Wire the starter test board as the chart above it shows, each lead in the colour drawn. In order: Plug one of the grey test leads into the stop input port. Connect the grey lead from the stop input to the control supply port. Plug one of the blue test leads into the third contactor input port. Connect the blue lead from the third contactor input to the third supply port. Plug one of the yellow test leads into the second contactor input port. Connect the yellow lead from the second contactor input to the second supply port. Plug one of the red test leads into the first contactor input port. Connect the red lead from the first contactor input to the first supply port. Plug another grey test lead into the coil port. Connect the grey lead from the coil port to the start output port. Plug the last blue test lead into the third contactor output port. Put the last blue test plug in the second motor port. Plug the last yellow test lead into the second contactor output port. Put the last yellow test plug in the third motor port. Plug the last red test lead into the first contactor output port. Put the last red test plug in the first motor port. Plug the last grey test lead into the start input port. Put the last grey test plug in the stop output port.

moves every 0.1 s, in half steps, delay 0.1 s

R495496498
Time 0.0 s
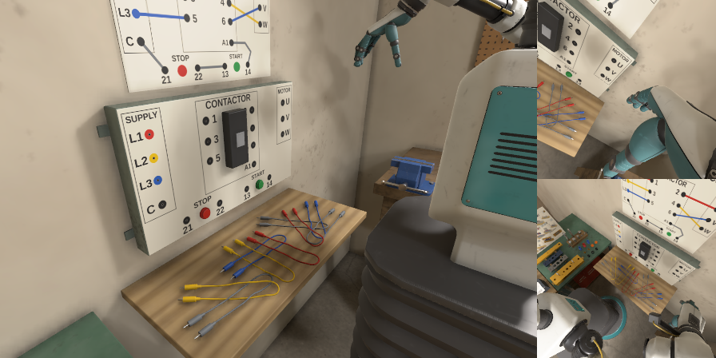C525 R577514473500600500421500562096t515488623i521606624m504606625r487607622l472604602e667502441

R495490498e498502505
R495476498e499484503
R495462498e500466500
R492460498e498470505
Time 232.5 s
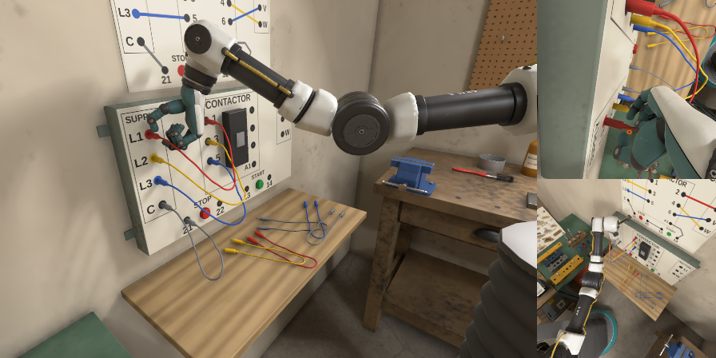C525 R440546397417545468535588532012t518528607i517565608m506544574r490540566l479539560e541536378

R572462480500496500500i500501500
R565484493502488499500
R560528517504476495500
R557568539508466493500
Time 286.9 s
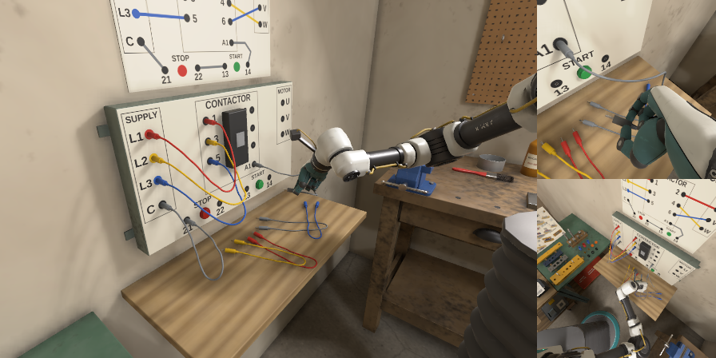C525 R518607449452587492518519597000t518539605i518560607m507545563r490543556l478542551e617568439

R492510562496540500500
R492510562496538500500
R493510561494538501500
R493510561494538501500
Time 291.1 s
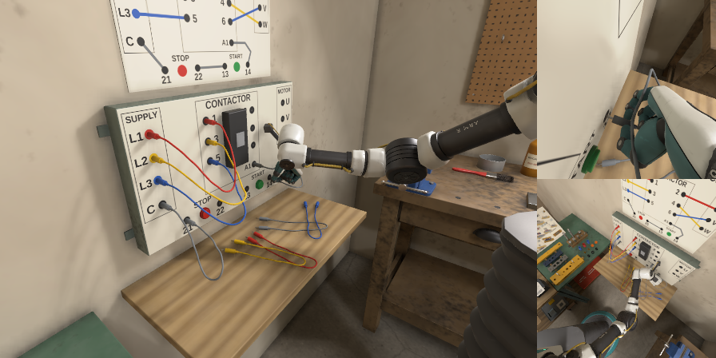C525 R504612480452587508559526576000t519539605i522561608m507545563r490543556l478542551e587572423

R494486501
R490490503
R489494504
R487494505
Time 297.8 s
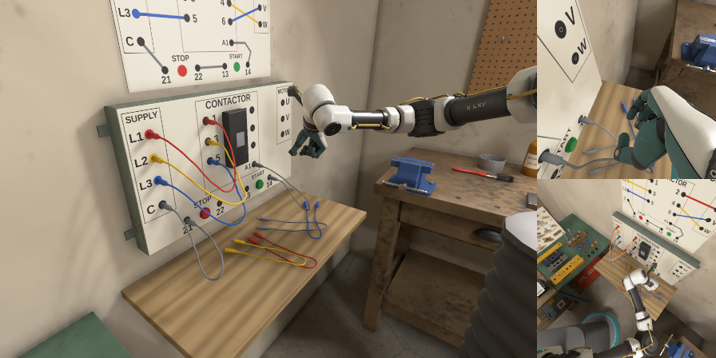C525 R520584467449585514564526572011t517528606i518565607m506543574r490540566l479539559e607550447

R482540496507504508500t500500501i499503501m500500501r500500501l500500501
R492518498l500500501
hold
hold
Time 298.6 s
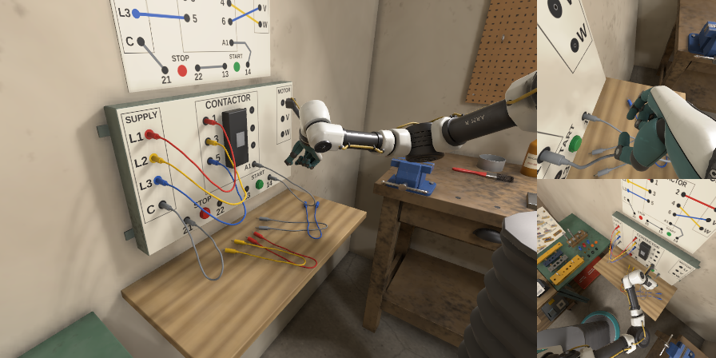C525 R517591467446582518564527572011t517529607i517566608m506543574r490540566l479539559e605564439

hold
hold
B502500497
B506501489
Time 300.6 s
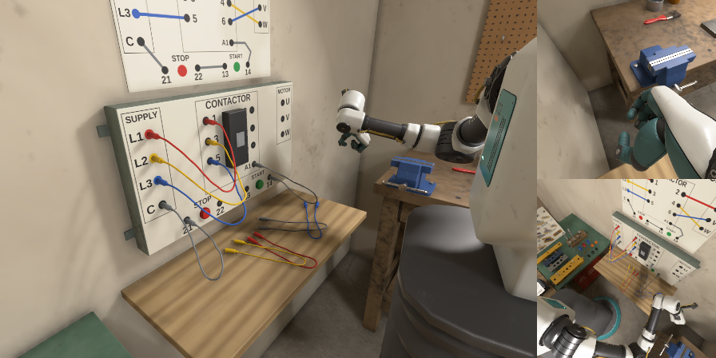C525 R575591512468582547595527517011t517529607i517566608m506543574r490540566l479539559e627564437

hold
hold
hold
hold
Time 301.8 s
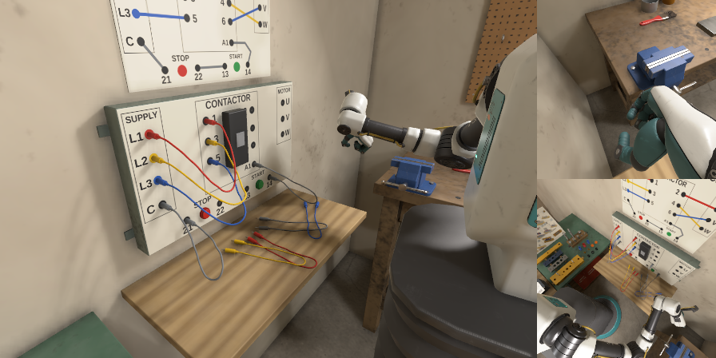C525 R575594513470581550595526515011t517529607i517566608m506543574r490540566l479539559e625567435

R419566459509500488500
R413552448507498487500
R412540442506496485500
R413528439505494484500
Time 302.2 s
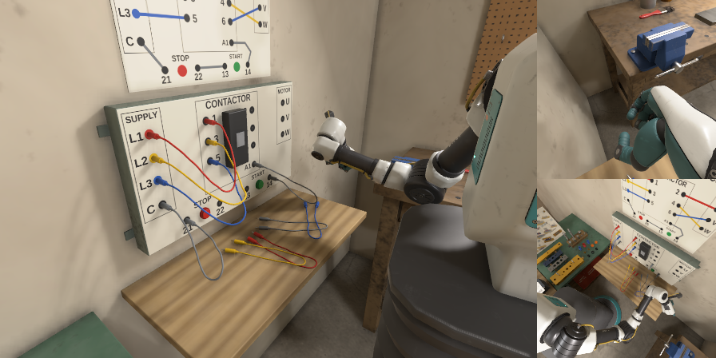C525 R560607505477581554597517516011t517529607i517566608m506543574r490540566l479539559e602586421

R412518437503490485500
R411506436504488486500
R413500436504488486500
R424500442503490489500
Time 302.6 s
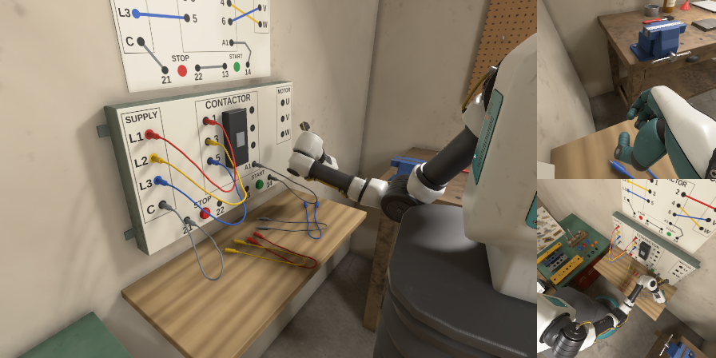C525 R542611493482582555597507523011t517529607i517566608m506543574r490540566l479539559e583591408

R437504453504492491500
R459526473502494495500
R477552488501496497500
R490566499
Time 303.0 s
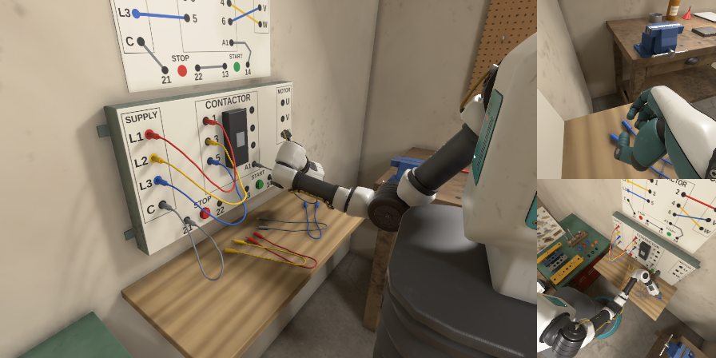C525 R530615485484582555596500528011t517529607i517566608m506543574r490540566l479539559e572591399

R494568501
R497564502
R496560500
R497538499
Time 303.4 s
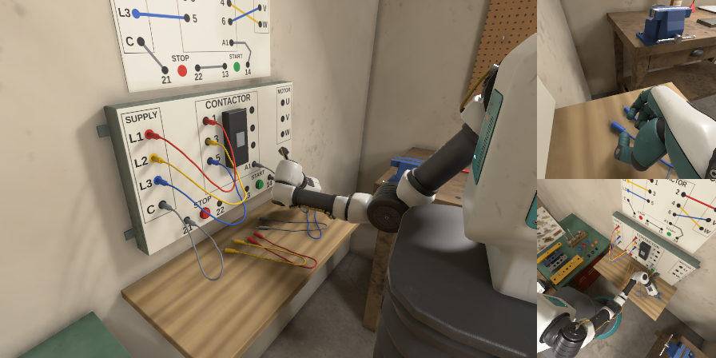C525 R529629486484582555596500528011t517529607i517566608m506543574r490540566l479539559e571591398

R499514498
hold
R501496497
hold
R502504503
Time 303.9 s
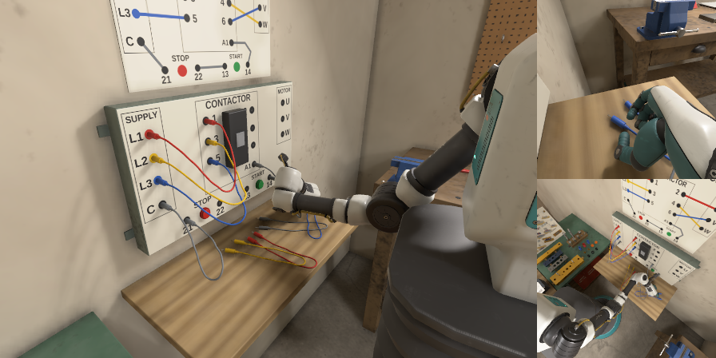C525 R529633486484582555596500528011t517529607i517566608m506543574r490540566l479539559e570591398

R508518514
R513532523500498500500
R517536525
R510532522500498500500
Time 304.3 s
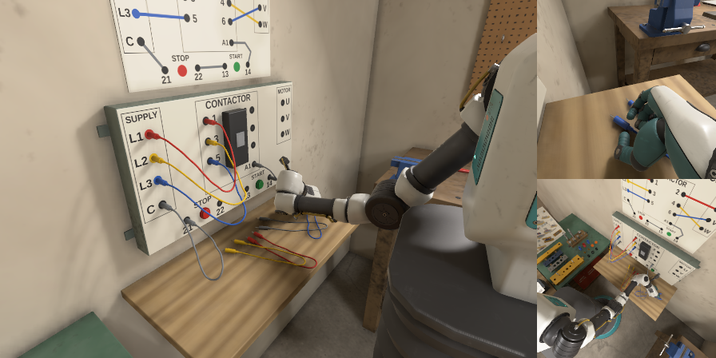C525 R530638489483582555596500529011t517529607i517566608m506543574r490540566l479539559e570590400

R497516511500498500500
R485502502
R479496496
R481500495
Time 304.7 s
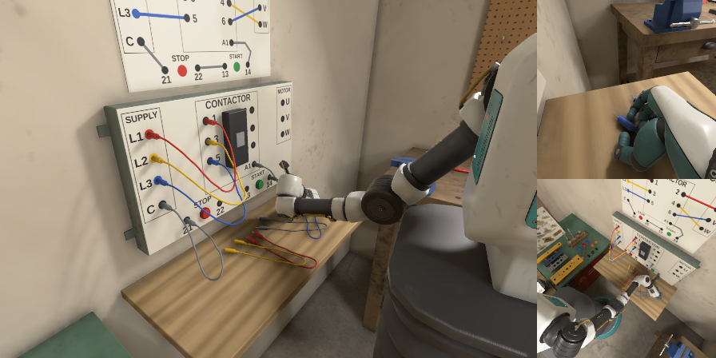C525 R529641492483582554595500530011t517529607i517566608m506543574r490540566l479539559e568588402

R484502495
R488506495
R490506494
R493506495
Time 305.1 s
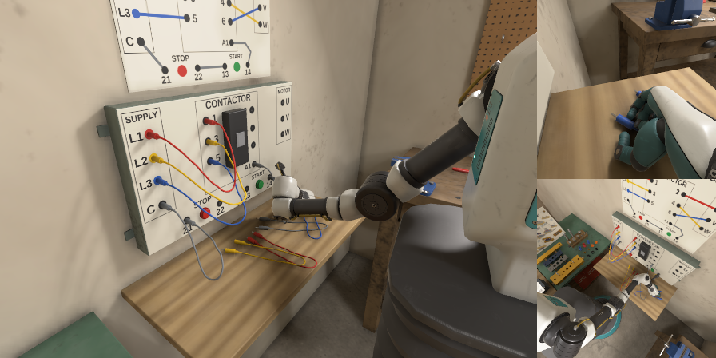C525 R526643492483582554595500530011t517529607i517566608m506543574r490540566l479539559e565586403

hold
R498502497
hold
Rt501505500i501495500
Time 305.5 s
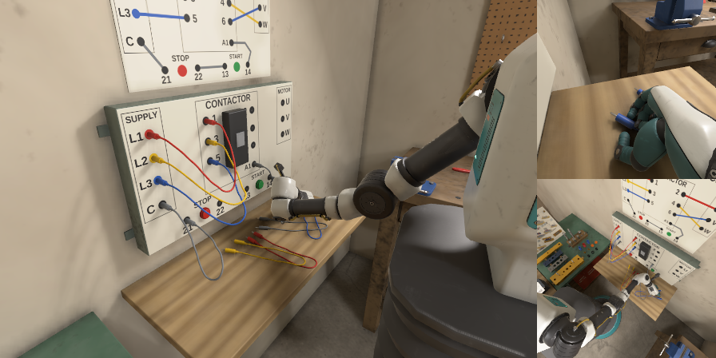C525 R525643491483582554595500530011t517529607i517566608m506543574r490540566l479539559e563585403

hold
Rt500504500i500495500
Ri500495500
Ri501495500
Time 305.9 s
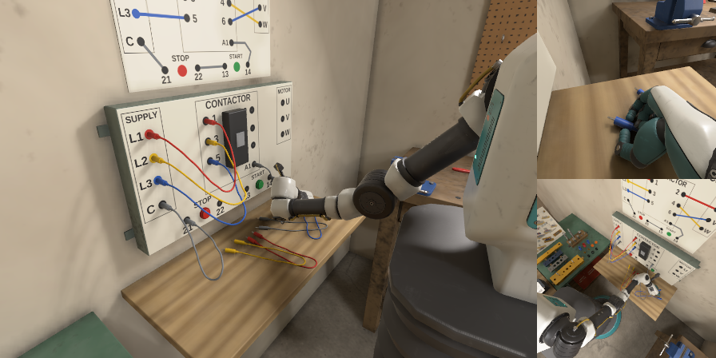C525 R525643491483582554595500530004t518533607i518561608m506543574r490540566l479539559e563584403

Rt500501500i501495500
Rt500501499i500497499
Rt501508496i501491495m500500498r500500497l500500498
Rt502514492i503486491m500500497
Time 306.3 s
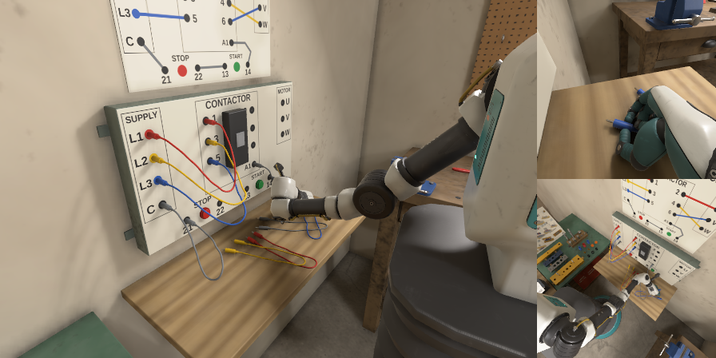C525 R525643491483582554595500530002t517533607i518558608m506543574r490540566l479539559e563584403

Rt502516492i503485491m500500497r500500497l501500497
Rt502515492m500500497r500500497
Rm500500497r500500497l501501498
Rm500500497r500500497l500500498
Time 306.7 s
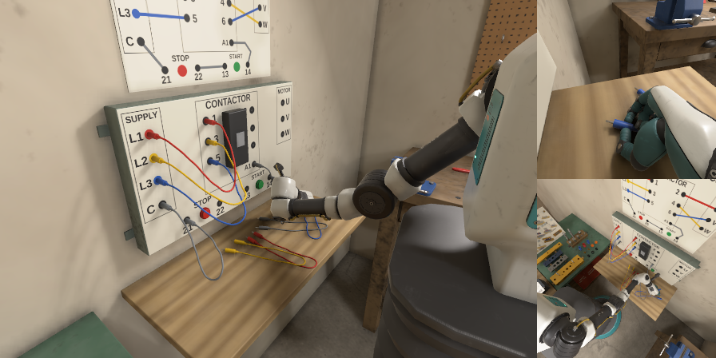C525 R525643491483582554595500530000t517535606i519557608m506543570r490540563l479539556e563584403

Rm500500497r500500497l500500498
hold
R502500495m500500497r500501497l500501498
R508494491
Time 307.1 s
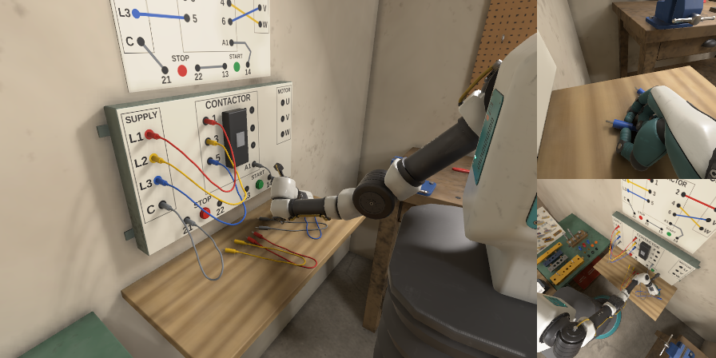C525 R525643491483582554595500530000t517535606i519557608m506543567r490540560l479540554e563584403

R518486483
R523478480t502514493i502486492m500501498r500501498l500501498
R525470479t501509496i501491495
R522458483t501506497i501493496
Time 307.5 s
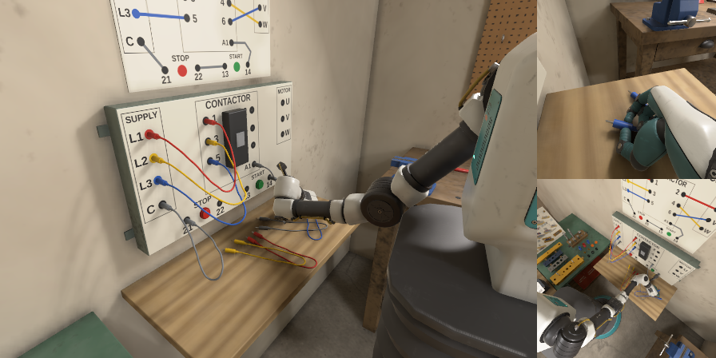C525 R528641489483582554595500530000t517535606i519557608m506544564r490542557l478541551e568588400

R519450485m500501499r499501499
R509442492
R501440497t501509495i501492495
R496426505501494506500t501508496
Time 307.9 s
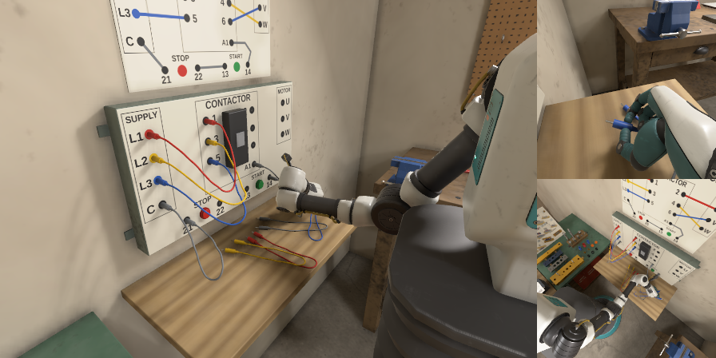C525 R531631486483582554595500530002t517534606i519556608m506545563r490542556l478541551e573592398

R495412507501484513500i501493496
R497398506497476520500t501507497r500501500
R499390503497470523500
R498384501495468524500
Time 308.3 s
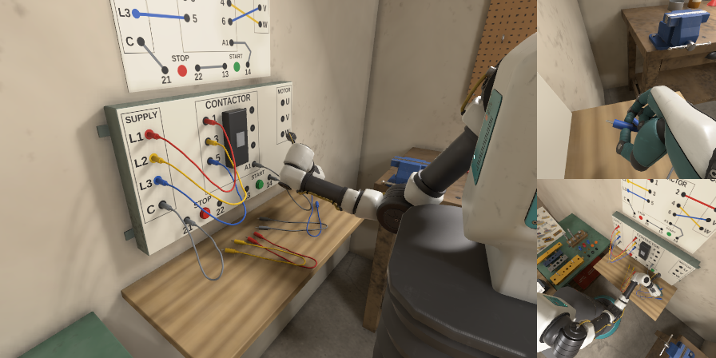C525 R529614488468580551591510541001t517534606i519556608m506545562r490543556l478541551e578593400

R495382498494468522500
R491380496494466522500t501508496
R490382494491466521500t501507496
R491382492489466522500t501508496
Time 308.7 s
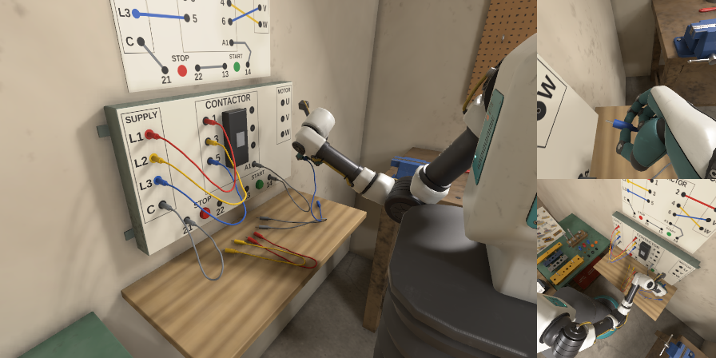C525 R528591487446575537576525560001t517534606i519556608m506545562r490543556l478541551e585592408

R491384492489466520500t501510495i501491495
R490386490489466520500t502511495i502490494
R490386487487468521500t502513493i503488493
R491386484484468521500t502514493i503487492
